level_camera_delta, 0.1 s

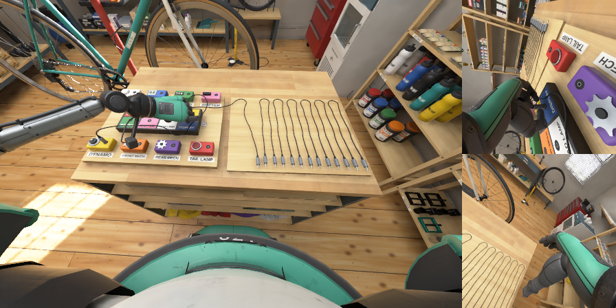R 327 42 436, 0 100 0, 5 0 100, 96, tips 15 -12 123, 21 106 124, 4 106 125, -13 107 122, -28 104 102. L -162 414 393, 9 82 57, -100 8 6, 9, tips 17 -30 106, 18 -64 108, 7 -44 71, -10 -40 65, -22 -39 56. Base. Head 3 53. Camera 473, 0 86 51, 100 1 0

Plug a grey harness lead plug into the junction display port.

R500500500 L500484499500500500502t501502500i500499500m500500505r500500503l500500502 B500500500
